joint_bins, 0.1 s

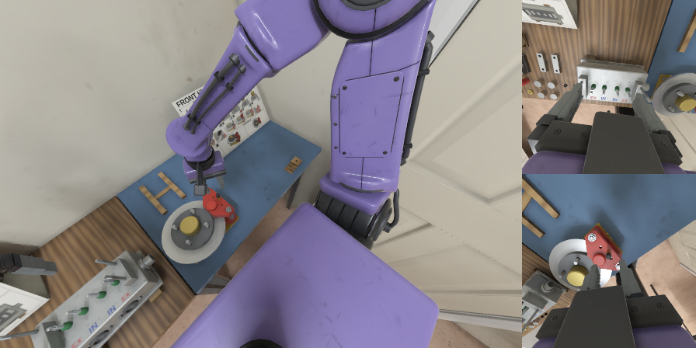R joints 162 8 22 126 -8 -48 74, 389 -141 197, 0 0 -100, -44 -90 0, 38. L joints 164 -7 -10 115 28 -60 0, 448 286 244, 0 0 -100, 0 -100 0, 94. Torso joints 756. Base. Head -46 56. Camera 99 -51 660, 39 -40 -83, -72 -70 0

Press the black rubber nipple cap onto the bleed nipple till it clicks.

129 129 128 128 128 127 128 168 128 128 128 128 128 128 128 255 128 128 128 128 128 128
